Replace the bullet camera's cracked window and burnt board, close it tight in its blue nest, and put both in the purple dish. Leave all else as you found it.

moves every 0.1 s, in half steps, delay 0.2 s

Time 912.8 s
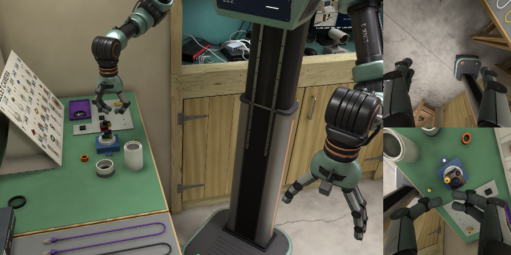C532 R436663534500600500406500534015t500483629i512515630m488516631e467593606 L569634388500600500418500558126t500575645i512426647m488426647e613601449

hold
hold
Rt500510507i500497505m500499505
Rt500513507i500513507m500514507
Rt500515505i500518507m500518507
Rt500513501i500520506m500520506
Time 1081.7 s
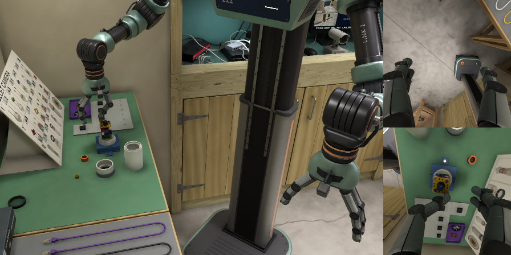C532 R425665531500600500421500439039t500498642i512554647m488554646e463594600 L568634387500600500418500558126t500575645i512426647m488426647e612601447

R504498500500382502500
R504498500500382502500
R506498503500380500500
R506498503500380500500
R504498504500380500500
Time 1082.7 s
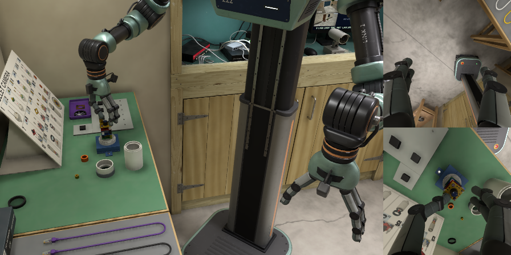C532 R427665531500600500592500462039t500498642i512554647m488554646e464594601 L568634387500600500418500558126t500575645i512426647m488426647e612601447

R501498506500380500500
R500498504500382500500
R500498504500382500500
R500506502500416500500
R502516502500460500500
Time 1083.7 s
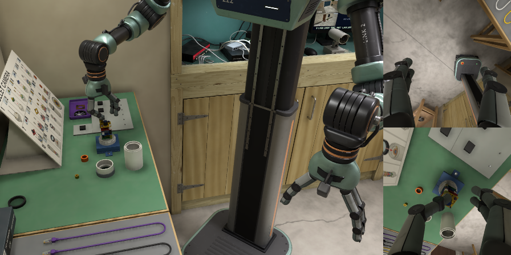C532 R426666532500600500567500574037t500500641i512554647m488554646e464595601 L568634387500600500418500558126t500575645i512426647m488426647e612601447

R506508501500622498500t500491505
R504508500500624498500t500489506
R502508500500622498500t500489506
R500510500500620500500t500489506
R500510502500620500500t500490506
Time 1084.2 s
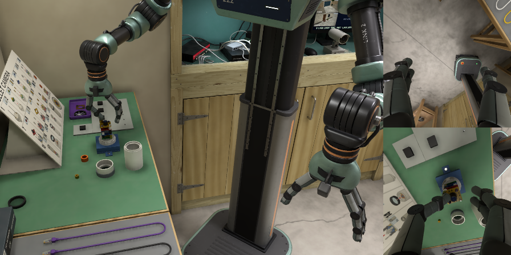C532 R427666531499600500599501487039t500498642i512554647m488554646e465595600 L568634387500600500418500558126t500575645i512426647m488426647e612601447

R498510502498624498500t500491505
R498512504498622498500t500493504
R497514506500622498500t500495503
R497512508500624498500t500497502
R499512508500622498500t500498501
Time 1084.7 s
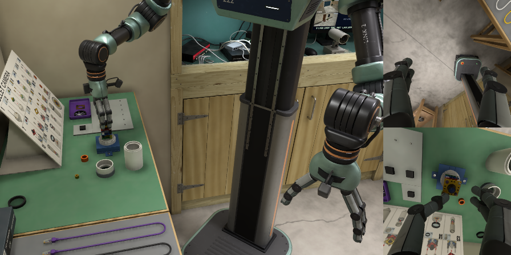C532 R426666530499600500538500408041t500496643i512554647m488554646e465596599 L568634386500600500418500558126t500575645i512426647m488426647e612601447

R501512506500622498500
R502510504500624500500
R502510504498622500500t500495502
R502508504498622500500t500493503
R502508504498620498500t500491504
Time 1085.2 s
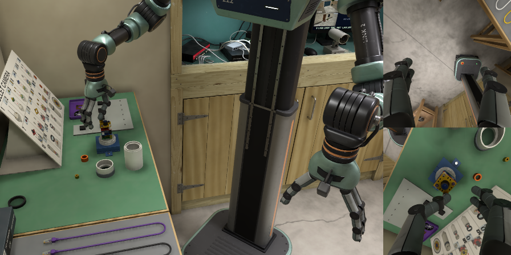C532 R425666531499600500430500429038t500499641i512554647m488554646e464596599 L568634387500600500418500558126t500575645i512426647m488426647e612601447

R502508504500620498500t500489506
R504508504500620500500t500488507
R504508504500622500500t500489506
R506508505498622500500t500489506
R506510505498622500500
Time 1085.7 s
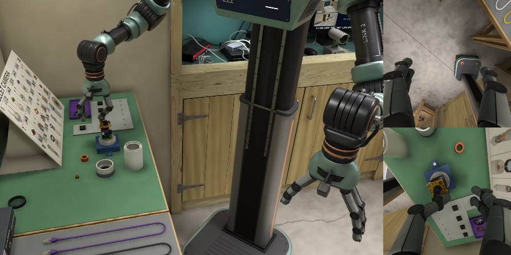C532 R425666532499600500403499526039t500498642i512554647m488554646e464595600 L568633387500600500418500558126t500575645i512426647m488426647e612601447

R506510505498620498500t500488506
R506510505500624498500
R506510503500622498500t500486507
R506510503500620500500
R504504502500602500500t500485507
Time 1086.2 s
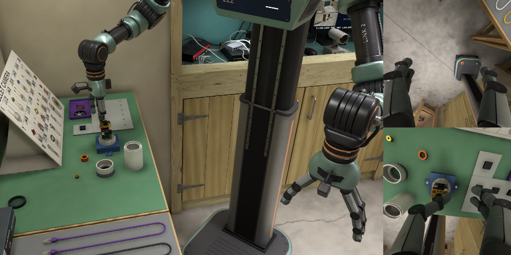C532 R426666532500600500474500597038t500499642i512554647m488554646e464594601 L568634387500600500418500558126t500575645i512426647m488426647e612601447

R504494502500556500500t500484506
R502488500
Rt500490502
Rt500506497
Rt500512495
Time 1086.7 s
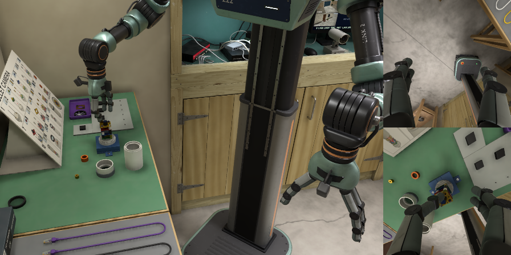C532 R426665532500600500520500598053t500484648i512554647m488554646e463593602 L568634386500600500418500558126t500575645i512426647m488426647e612601447

Rt500512495
hold
R502498502
hold
Rt500501500
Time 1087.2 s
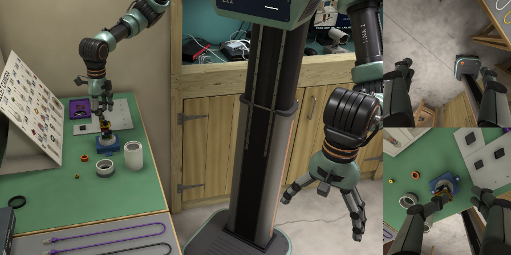C532 R426664532500600500520500598040t500497642i512554647m488554646e463593602 L568633387500600500418500558126t500575645i512426647m488426647e612601447

hold
hold
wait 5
R500500502500454500500
R498502502500406500500
R498502500500384500500
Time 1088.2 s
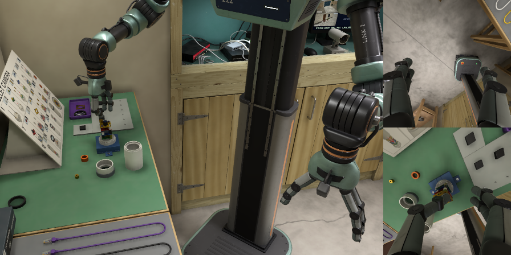C532 R426664532500600500518500598039t500498642i512554647m488554646e463593602 L568634387500600500418500558126t500575645i512426647m488426647e612601447

R498500500500380500500
R500498500500382500500
R500498500500380500500
R500498498500380500500
R500498498500380500500
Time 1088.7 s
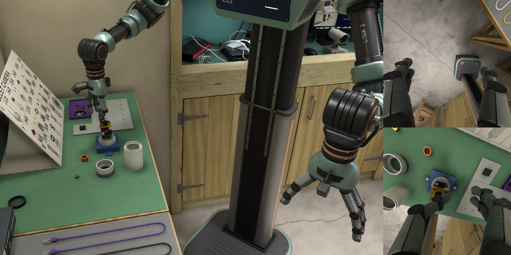C532 R426665532500600500426500567039t500498642i512554647m488554646e463593601 L568634387500600500418500558126t500575645i512426647m488426647e612601447

R500498498500382500500
R502498500500382500500
R502498500500384500500
R504498498500384500500
R504500498500380500500
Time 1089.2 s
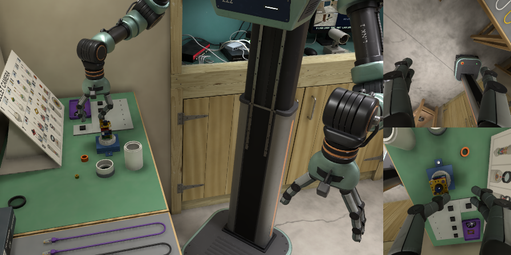C532 R425665531500600500405500468039t500498642i512554647m488554646e463594601 L568634387500600500418500558126t500575645i512426647m488426647e612601447

R504498500500380500500
R504498500500382500500
R504498500500380500500
R504498502500382502500
R504498502500380502500
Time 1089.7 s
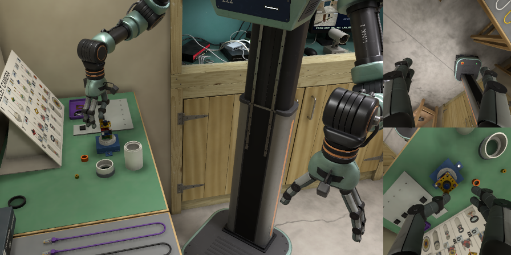C532 R426665531500600500481500402039t500498642i512554647m488554646e464595600 L568634387500600500418500558126t500575645i512426647m488426647e612601447

R506498505500380500500
R506498503500380500500
R504498504500380500500
R502498504500382500500
R502498504500380500500
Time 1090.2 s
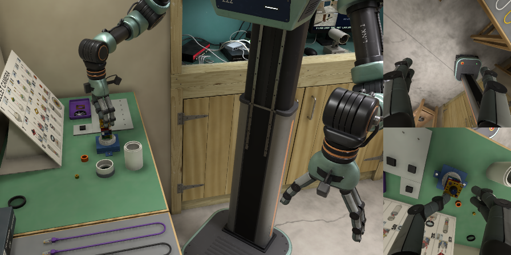C532 R427665531500600500576500435039t500498642i512554647m488554646e464594601 L568634387500600500418500558126t500575645i512426647m488426647e612601447

R502498504500382502500
R502498504500384502500
R500498504500380500500
R500500504500382500500
R500506502500416500500
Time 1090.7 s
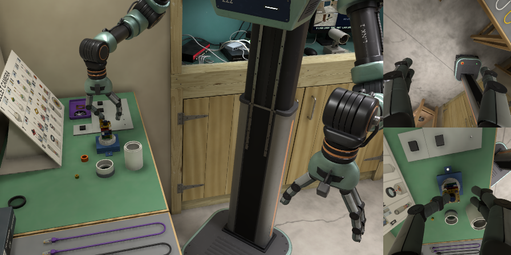C532 R427665532500600500594500535039t500498642i512554647m488554646e463593602 L568634387500600500418500558126t500575645i512426647m488426647e612601447

R502516502500460500500
R504514502
R504508504500502500500
R504508504500536500500t500498502
R504508502500580498500t500497503
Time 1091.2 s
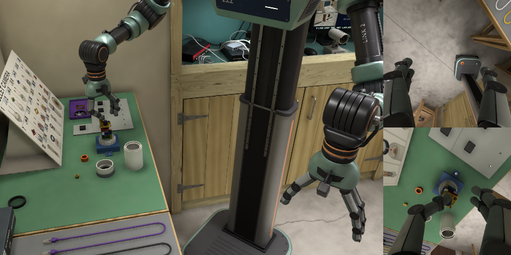C532 R426666532500600499566501575038t500499641i512554647m488554646e464594601 L568634387500600500418500558126t500575645i512426647m488426647e612601447

R506508503500612498500t500495504
R506508501500622498500t500493505
R506508501500624498500t500490506
R504510500500620498500t500489506
R502510500500622498500t500489506
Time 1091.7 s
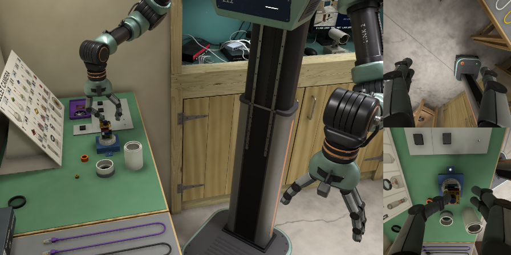C532 R427666531499600500600501508038t500499642i512554647m488554646e465595600 L568634387500600500418500558126t500575645i512426647m488426647e612601447

R500512502500622498500
R498512502500622498500
R498512504500620498500t500492503
R497514506500624498500t500494502
R499514508500624500500t500496500
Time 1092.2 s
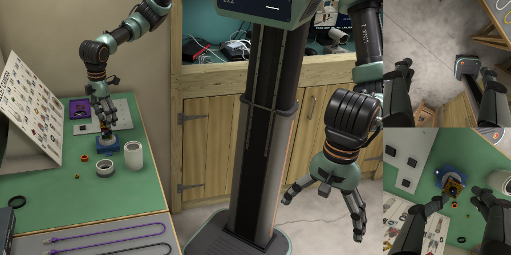C532 R427666530500600500557500418041t500496644i512554647m488554646e465596599 L568634386500600500418500558126t500575645i512426647m488426647e612601447

R501512506498624500500t500497500
R501510506498624500500t500497501
R501508506498624498500t500497503
R502506504500622498500t500496505
R502506504500622498500t500498505
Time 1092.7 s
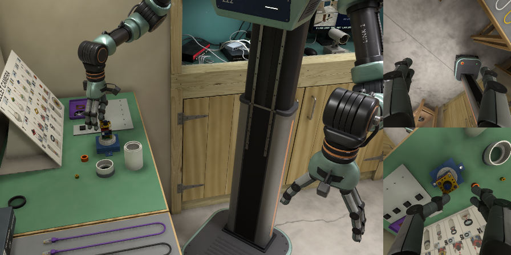C532 R425666531499600500456500410039t500498640i512554647m488554646e464596599 L568634387500600500418500558126t500575645i512426647m488426647e612601447

R502508504500622500500
R502510504498620500500t500494505
R500510504498622500500t500491505
R500510504498622500500t500488505
R499510506500622500500t500485505
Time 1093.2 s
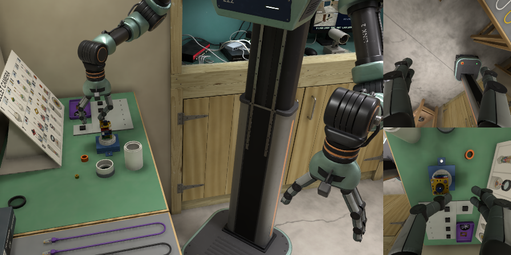C532 R426666531500600500400500494036t500501642i512554647m488554646e464595600 L569634387500600500418500558126t500575645i512426647m488426647e612601447

R501510506500622498500t500483504
R504510504500622498500t500482504
R506510503498620500500
R508508503498624500500t500485505
R508508501500624500500t500488506
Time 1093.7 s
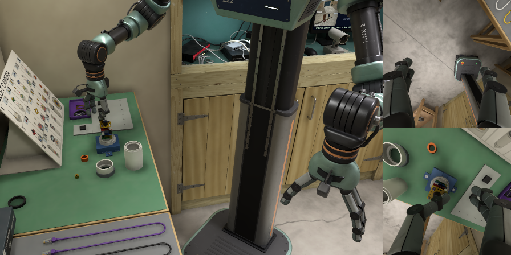C532 R425666532500600500445500584041t500496641i512554647m488554646e464594601 L568634387500600500418500558126t500575645i512426647m488426647e612601447

R506502499500602500500t500495505
R504490498500554500500t500502504
R502484498t500506502
R502488500500504500500t500508500
R502494502t500503498
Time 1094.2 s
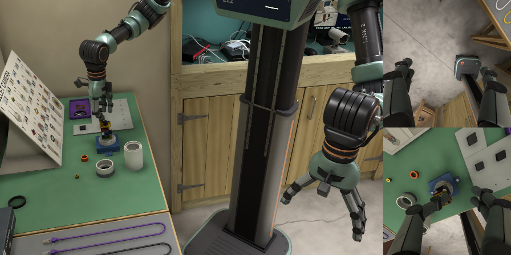C532 R426665532500600500519500598042t500494644i512554647m488554646e463594602 L568634386500600500418500558126t500575645i512426647m488426647e612601447

hold
Rt500498499
hold
R502500500500496500500t500499500
R500500500500458500500
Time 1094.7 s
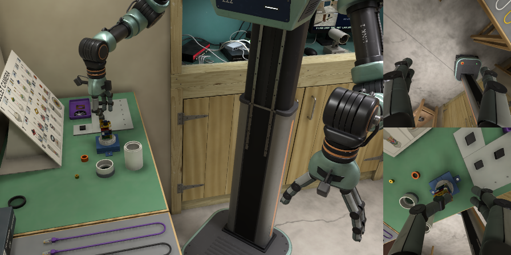C532 R426664532500600500520500598038t500499642i512554647m488554646e463593602 L568633387500600500418500558126t500575645i512426647m488426647e612601447

R498502502500414500500
R498502502500390500500
R500500502500380500500
R500498500500382500500
R500498500500382500500
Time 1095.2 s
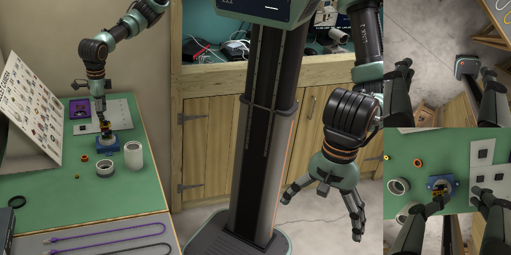C532 R426665532500600500460500592039t500498642i512554647m488554646e463593602 L568634387500600500418500558126t500575645i512426647m488426647e612601447

R500498498500382500500
R500498498500380500500
R500498498500380500500
R502500498500380500500
R502500498500382500500
